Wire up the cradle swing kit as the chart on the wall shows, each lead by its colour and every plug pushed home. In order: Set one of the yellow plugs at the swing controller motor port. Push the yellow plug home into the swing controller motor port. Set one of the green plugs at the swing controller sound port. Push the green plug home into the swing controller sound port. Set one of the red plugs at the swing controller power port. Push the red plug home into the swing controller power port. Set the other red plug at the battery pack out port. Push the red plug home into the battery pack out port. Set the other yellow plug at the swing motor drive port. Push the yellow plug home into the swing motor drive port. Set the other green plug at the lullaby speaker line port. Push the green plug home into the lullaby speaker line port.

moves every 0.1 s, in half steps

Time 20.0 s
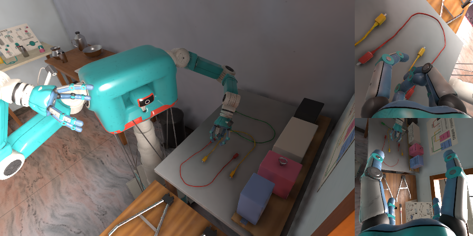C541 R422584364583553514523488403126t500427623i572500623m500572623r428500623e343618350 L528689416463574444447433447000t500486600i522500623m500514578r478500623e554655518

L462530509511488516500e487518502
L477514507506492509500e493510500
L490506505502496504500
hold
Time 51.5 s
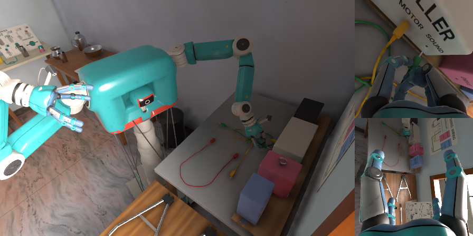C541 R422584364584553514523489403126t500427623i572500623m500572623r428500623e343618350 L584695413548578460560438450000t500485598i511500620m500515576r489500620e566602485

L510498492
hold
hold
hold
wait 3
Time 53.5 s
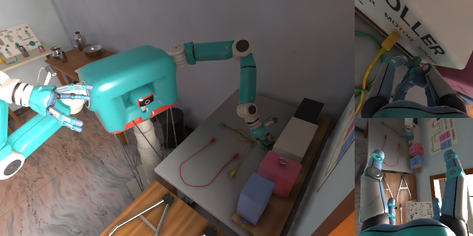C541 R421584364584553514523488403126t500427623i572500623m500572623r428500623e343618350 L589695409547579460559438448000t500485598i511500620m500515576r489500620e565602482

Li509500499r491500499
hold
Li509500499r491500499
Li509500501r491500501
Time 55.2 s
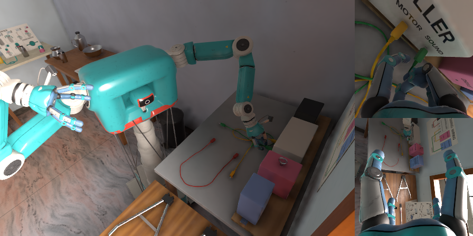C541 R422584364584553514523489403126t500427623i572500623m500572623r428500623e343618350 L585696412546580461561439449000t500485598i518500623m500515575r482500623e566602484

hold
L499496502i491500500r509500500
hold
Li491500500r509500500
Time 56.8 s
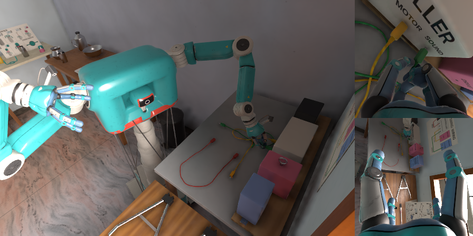C541 R422584364583553514523489403126t500427623i572500623m500572623r428500623e343618350 L585696412546580461561440448000t500484598i507500623m500515575r493500623e566602484

L512492491
L519490488i499500501r501500500
L525490485i499500502
L530488481i497500501
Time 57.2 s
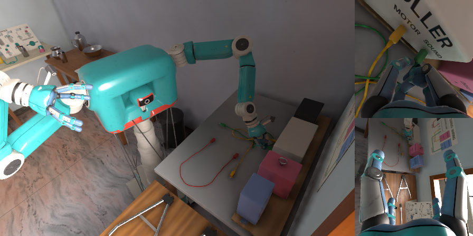C541 R421584364584553514523488403126t500427623i572500623m500572623r428500623e343618350 L586696412545581462561441448000t500485597i506500623m500515576r491500625e565601482

L523490481i497500501
Li499500501r506500496
L515490483i501500501r510500494
L505494489
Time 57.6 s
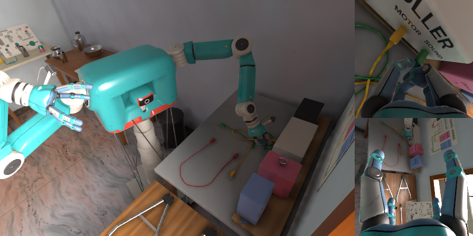C541 R421584364584553514523488403126t500427623i572500623m500572623r428500623e343618350 L586696412545581462562441448000t500484598i506500624m500515576r490500624e565601482

L502496492
hold
Li500500499r504500499
Li500500498r505500499
Li502500498
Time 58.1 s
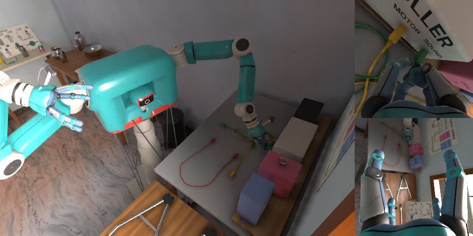C541 R421584364584553514523488403126t500427623i572500623m500572623r428500623e343618350 L586696411546580461561440448000t500484598i507500623m500515575r491500624e566601482

L505494496i509500500r491500500
Li509500500r491500500
Li509500500r491500500
Li511500501r491500500
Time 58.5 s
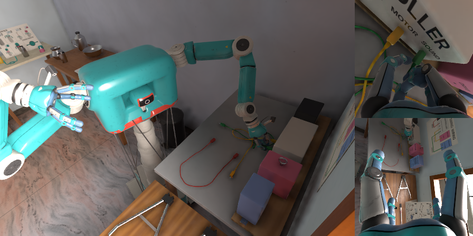C541 R422584364583553514523489403126t500427623i572500623m500572623r428500623e343618350 L587695411546580461561440448000t500485597i515500622m500515575r485500624e565601482

Li507500501
Li504500501
hold
hold
hold
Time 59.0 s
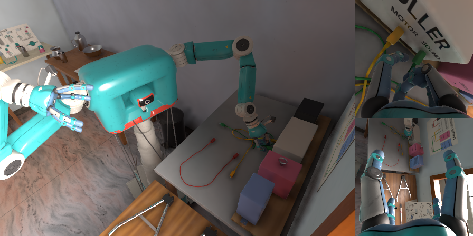C541 R422584364583553514523489403126t500427623i572500623m500572623r428500623e343618350 L587695411546580461561439448000t500484598i522500623m500515575r478500624e566601482

L485482510r500500499
L466468517500496500500
L447462522500486500500
L434466521500476500500
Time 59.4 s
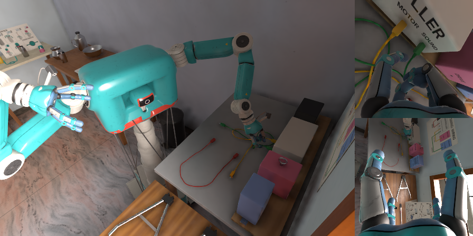C541 R422584364583553514523489403126t500427623i572500623m500572623r428500623e343618350 L580690414548580463563440451000t500485599i522500623m500515575r479500623e566598485

L428472519500466500500
L425478515501462498500
L426484514501458498500
L427488512500456500500
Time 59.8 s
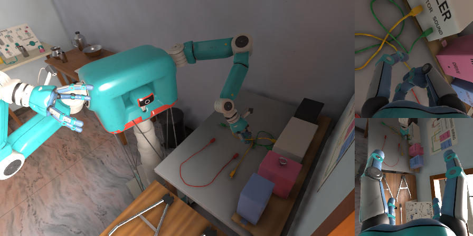C541 R422584364583553514523489403126t500427623i572500623m500572623r428500623e343618350 L565686417556579477574439470000t500485597i522500623m500515575r479500623e564597477

L429492513500456500500e475510433
L430496511501456498500
L431496510501454498500
L434498509500454500500
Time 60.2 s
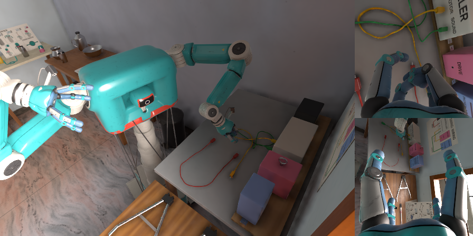C541 R422584364583553514523489403126t500427623i572500623m500572623r428500623e343618350 L550685420561579497579439496000t500484598i522500623m500515575r479500623e558600463

L434500512500454500500
L434502512501454498500
L437504511501454498500
L440508510500452500500
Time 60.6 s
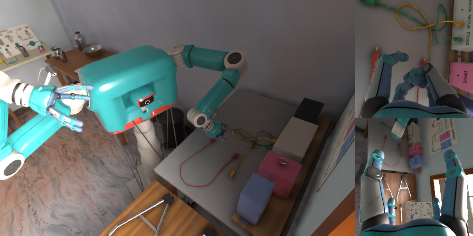C541 R422584364583553514523489403126t500427623i572500623m500572623r428500623e343618350 L536686422559579518575438523000t500485599i522500623m500516575r479500623e552606452

L441510513500452500500
L442512514501454498500e468522464
L448516516501458498500e467510466
L457520516500464500500e475510476
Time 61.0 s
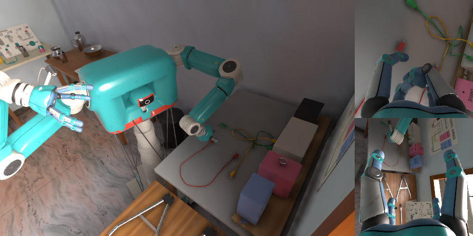C541 R422584364583553514523489403126t500427623i572500623m500572623r428500623e343618350 L523689425550578538562437547000t500485598i522500623m500515575r479500623e545611445

L474526519500476500500e491524492
L489528519500486500500e498524499
L497518512e500512500
L500504504500498500500e500504500
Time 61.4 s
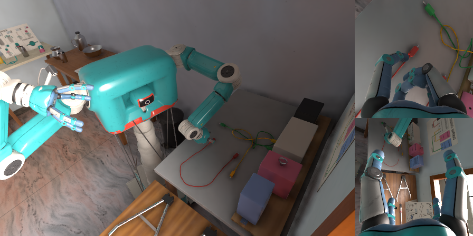C541 R422584364583553514523489403126t500427623i572500623m500572623r428500623e343618350 L520695429545578544556437554000t500484599i522500623m500516575r479500623e544615443

Le502504504
hold
hold
L505514510498502499500
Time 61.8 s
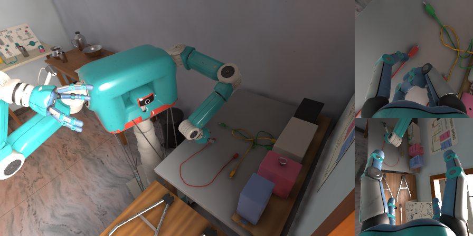C541 R422584364583553514523489403126t500427623i572500623m500572623r428500623e343618350 L520695429545578544556437554000t500485597i522500623m500515575r479500623e544615444

L513528517498504499500
L517536522500506500500
L517536522500506500500
L515528518500504500500
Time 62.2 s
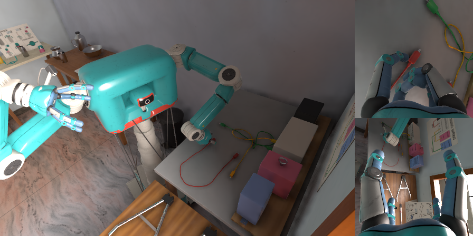C541 R422584364583553514523489403126t500427623i572500623m500572623r428500623e343618350 L523702433547578542557437552000t500484598i522500623m500515575r479500623e546619446

L512520514500504500500
L508508507
hold
hold
L499498502i492500500r509500500
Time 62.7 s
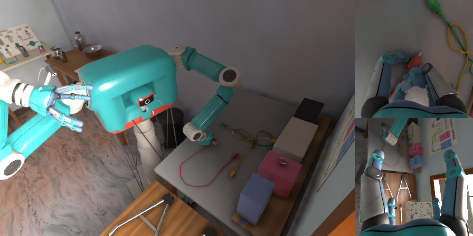C541 R422584364584553514523489403126t500427623i572500623m500572623r428500623e343618350 L525705434548578541558437551000t500485598i522500623m500515575r479500623e547621447

Li486500496r515500495
Li483500493r517500493
Li483500491r517500491
Li483500489r516500490
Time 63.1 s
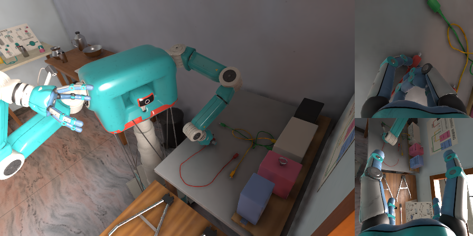C541 R422584364584553514523489403126t500427623i572500623m500572623r428500623e343618350 L525705435548578541558437551000t500484598i512500621m500515575r489500620e547621447

Li483500489r517500489
hold
hold
hold
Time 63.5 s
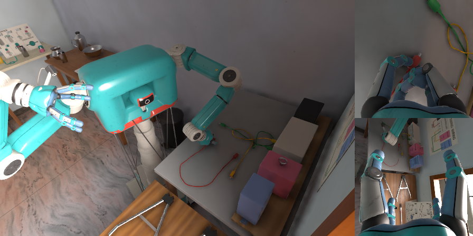C541 R422584364583553514523489403126t500427623i572500623m500572623r428500623e343618350 L525705435548578541558437551000t500485599i512500621m500516574r490500620e547621447

L502480501
L506460501
L521444508500508500500
L537440516500516500500
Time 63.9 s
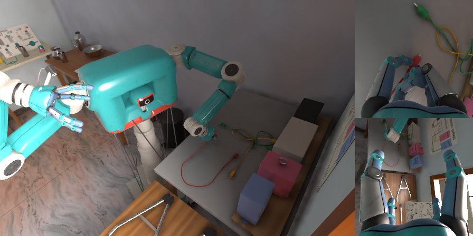C541 R422584364584553514523489403126t500427623i572500623m500572623r428500623e343618350 L528697435549578539561437549000t500484598i512500621m500515575r490500620e549616449

L553448520500526500500e534440540
L563458527500534500500e535444547
L567468529500538500500
L570474528500540500500
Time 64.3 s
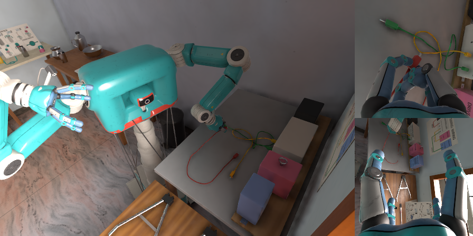C541 R422584364584553514523489403126t500427623i572500623m500572623r428500623e343618350 L542689441557578525571438532000t500484598i512500621m500515575r490500620e557604460

L570482528500542500500
L568486527500542500500
L569490525500542500500
L571492526500542500500
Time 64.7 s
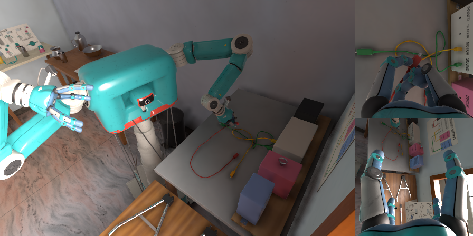C541 R422584364584553514523489403126t500427623i572500623m500572623r428500623e343618350 L557686446562578506578438508000t500484597i512500620m500515575r490500620e563597477

L571494526500542500500
L570496524500542500500e515492610
L570500524500542500500e510500618
L574502524500540500500e501504618
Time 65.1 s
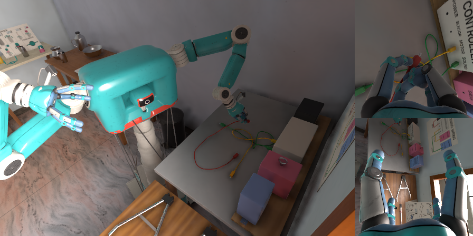C541 R422584364584553514523489403126t500427623i572500623m500572623r428500623e343618350 L573687450561578487577438484000t500484598i512500620m500515575r490500620e566594500

L575504522498540499500e493510612
L575506520498542499500e487506595
L578510517500540500500
L579514513500538500500
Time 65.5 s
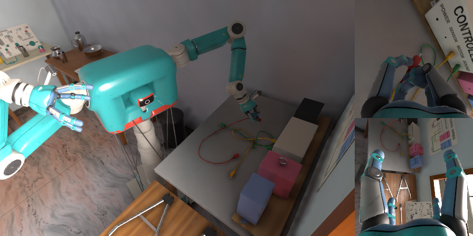C541 R422584364584553514523488403126t500427623i572500623m500572623r428500623e343618350 L590689454554578470568438462000t500484598i512500620m500516574r490500620e564595519

L575516508500532500500
L568518504500526500500
L555520494498516499500
L539520489498508499500
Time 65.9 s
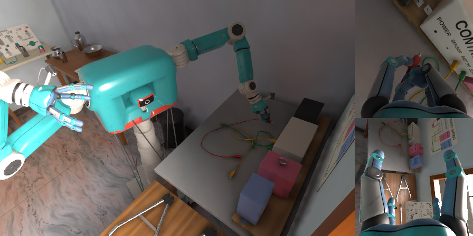C541 R422584364584553514523488403126t500427623i572500623m500572623r428500623e343618350 L603694454549578461561437451000t500484598i512500620m500515575r490500620e564596521

L521510489
L507502497
L500498500500500500500
L499496502
hold
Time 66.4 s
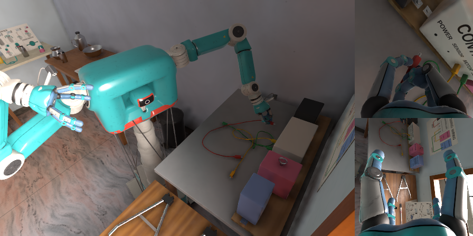C541 R422584364584553514523489403126t500427623i572500623m500572623r428500623e343618350 L605695453548578461561438451000t500484598i512500620m500516574r490500620e565598518

L501496498
L512496488
L523496477
L529496471
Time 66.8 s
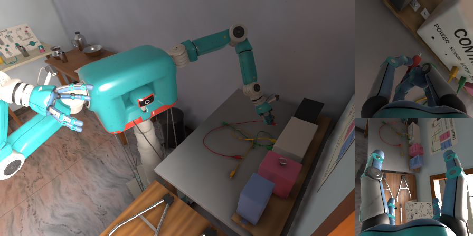C541 R422584364584553514523488403126t500427623i572500623m500572623r428500623e343618350 L608694450549578461561437451000t500484597i512500620m500515575r490500620e566598516

L529496471
L526496476
L519496484
L510498492
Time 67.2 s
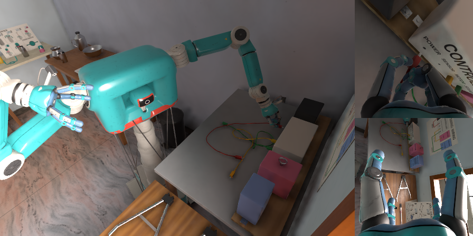C541 R422584364584553514523489403126t500427623i572500623m500572623r428500623e343618350 L613694445548578461561438451000t500484598i512500620m500515575r490500620e567598509

hold
hold
hold
L504498498
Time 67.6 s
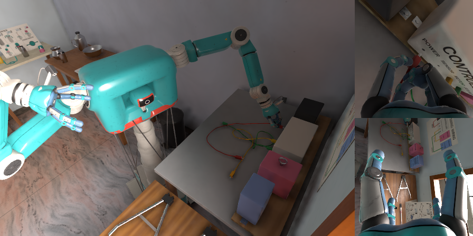C541 R422584364584553514523489403126t500427623i572500623m500572623r428500623e343618350 L614694445548578461561438451000t500484598i512500620m500515574r490500620e567598509

L510498492
L511498490502502501500
L510498492e501506494
L512496488
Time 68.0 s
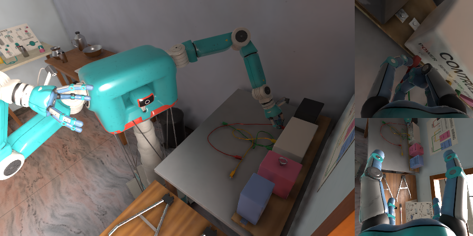C541 R422584364584553514523489403126t500427623i572500623m500572623r428500623e343618350 L616695443548579461561438450000t500484598i511500620m500515575r490500620e567599506

L513496489
L511496490
L506498494
hold
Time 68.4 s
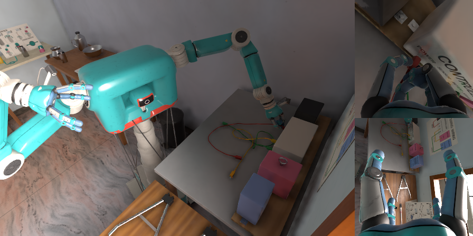C541 R421584364584553514523488403126t500427623i572500623m500572623r428500623e343618350 L617695442548579461561438450000t500484598i512500620m500516574r490500619e567599505

L505498496
hold
hold
Li509500499r491500499
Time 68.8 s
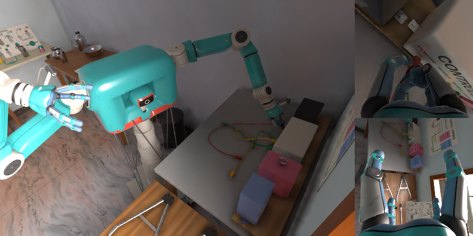C541 R421584364584553514523488403126t500427623i572500623m500572623r428500623e343618350 L617695442548579461561438450000t500484597i512500620m500515575r490500619e567599505

hold
Li509500499r491500499
Li507500501r490500501
Li501500503r496500503
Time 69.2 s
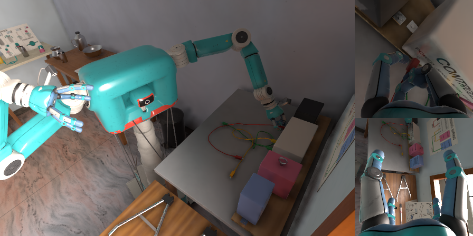C541 R422584364584553514523489403126t500427623i572500623m500572623r428500623e343618350 L617695441548579461561438450000t500484598i521500619m500515574r479500619e567599505

Li497500503r501500503
Li497500502r504500502
Li498500502r503500502
Li499500501
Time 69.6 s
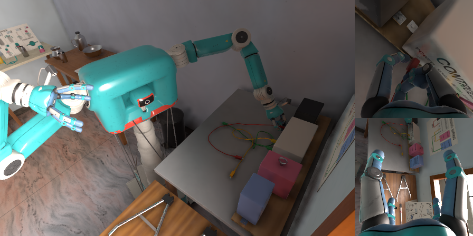C541 R422584364584553514523489403126t500427623i572500623m500572623r428500623e343618350 L617695441548579461561438450000t500484599i519500623m500516574r481500622e567599505

hold
hold
hold
L479502515498500499500
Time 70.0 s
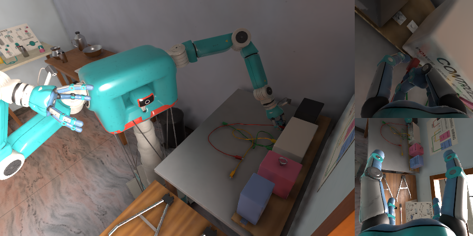C541 R422584364583553514523489403126t500427623i572500623m500572623r428500623e343618350 L617695441548579461560438450000t500484598i519500623m500515574r481500623e567599505

L463506527497502498500
L472504523
L490498508
hold
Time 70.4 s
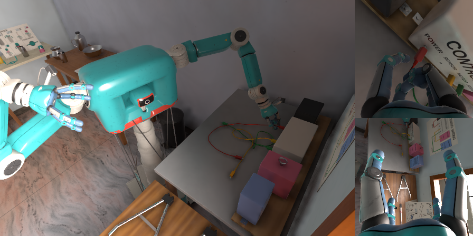C541 R422584364584553514523489403126t500427623i572500623m500572623r428500623e343618350 L612696445548578459560437450000t500484598i519500623m500516574r481500623e567601511

hold
Li491500501r509500501
Li491500500r509500500
Li491500500r509500500
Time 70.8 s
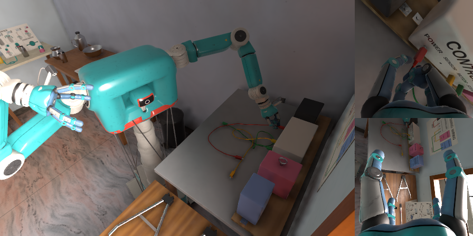C541 R422584364584553514523489403126t500427623i572500623m500572623r428500623e343618350 L612696445548578459560437450000t500484597i512500624m500515574r488500623e567601511

Li493500499r507500499
Lr504500500
hold
Li496500499r504500499
Li495500498r505500498
Li493500497r507500497
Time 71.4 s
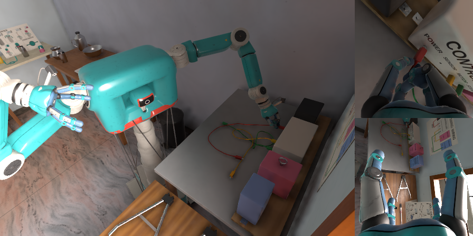C541 R422584364584553514523489403126t500427623i572500623m500572623r428500623e343618350 L612696445548578459560437450000t500484598i508500624m500516574r492500624e567601511

Li492500497r508500497
Li491500496r509500496
Li490500495r509500495
hold
L505496499
L512494496
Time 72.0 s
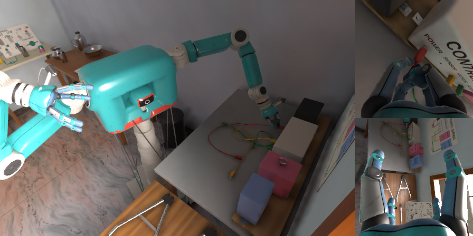C541 R422584364584553514523489403126t500427623i572500623m500572623r428500623e343618350 L613696445548578459560437450000t500484598i507500624m500515575r492500624e567601511

L515492490
L517490484i499500499r502500499
L520488479i499500498r503500498
L522490478r504500498
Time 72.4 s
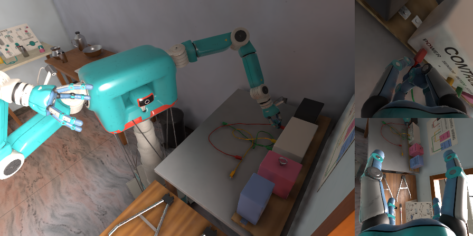C541 R421584364584553514523488403126t500427623i572500623m500572623r428500623e343618350 L614695444548578460560438450000t500484598i507500623m500515574r492500624e567600509

L517488480r506500497
L514488481i498500500r508500496
L507492488i497500501r509500496
L501496494
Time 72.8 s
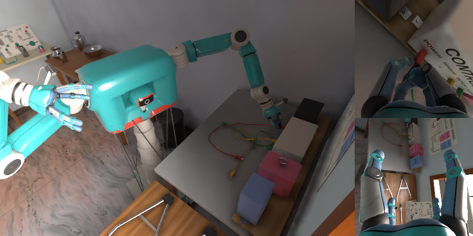C541 R421584364584553514523488403126t500427623i572500623m500572623r428500623e343618350 L614696444547579460560438450000t500484597i508500623m500515575r492500624e567600509

L500496496
Li499500500r502500499
Li498500499r503500498
Lr504500498
Li509500500r492500500
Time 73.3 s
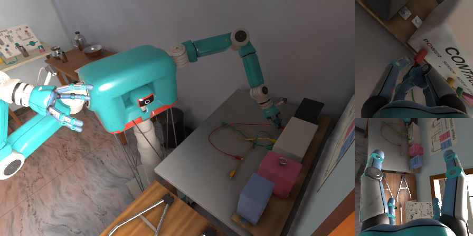C541 R422584364584553514523488403126t500427623i572500623m500572623r428500623e343618350 L614696444548578460560437450000t500484598i508500623m500515575r491500624e567600510

Lr491500500
Li509500500r491500500
Li509500499r490500500
Li508500500r494500500
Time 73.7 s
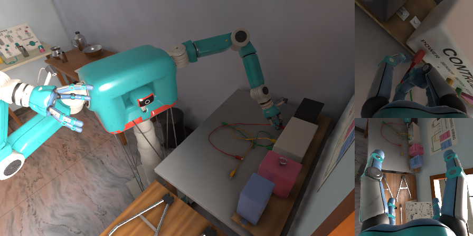C541 R422584364584553514523489403126t500427623i572500623m500572623r428500623e343618350 L615695444548578459560437450000t500484598i519500623m500516574r481500624e567600509

Li505500500
Li502500501
L499498502
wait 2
L484482504
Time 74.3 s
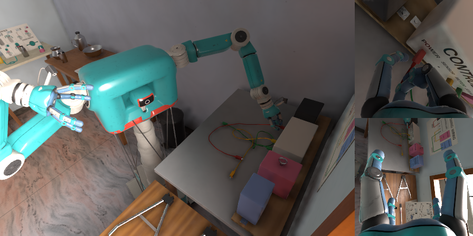C541 R422584364584553514523489403126t500427623i572500623m500572623r428500623e343618350 L615695444548578459560437450000t500484597i522500623m500515574r479500624e567601509

L465468507
L442460502498498499500
L422462490498496499500
L409470477499494497500
